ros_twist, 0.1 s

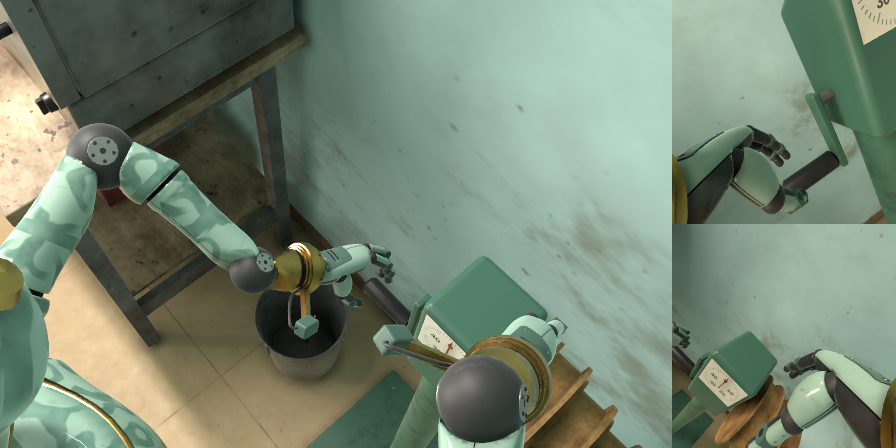R 440 -176 1246, 0 0 -100, 100 0 0, 81, tips 13 -10 103, 18 89 104, 3 90 105. L 483 29 1009, 24 -34 -91, -97 0 -25, 40, tips 12 -13 104, 18 -66 105, 4 -66 105. Camera 201 -202 1835, 33 36 -87, 75 -66 1

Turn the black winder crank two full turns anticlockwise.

right_twist: {linear: {x: 0.000, y: 0.000, z: 0.000}, angular: {x: 0.00, y: 0.00, z: 0.00}}
right_gripper: {position: 0.081}
right_thumb: {thumb_x: 0.000, thumb_y: 0.000, thumb_z: 0.000}
right_index: {index_x: 0.000, index_y: 0.000, index_z: 0.000}
right_middle: {middle_x: 0.000, middle_y: 0.000, middle_z: 0.000}
left_twist: {linear: {x: 0.000, y: 0.000, z: 0.000}, angular: {x: 0.00, y: 0.00, z: 0.00}}
left_gripper: {position: 0.040}
left_thumb: {thumb_x: 0.000, thumb_y: 0.000, thumb_z: 0.000}
left_index: {index_x: 0.000, index_y: 0.000, index_z: 0.000}
left_middle: {middle_x: 0.000, middle_y: 0.000, middle_z: 0.000}
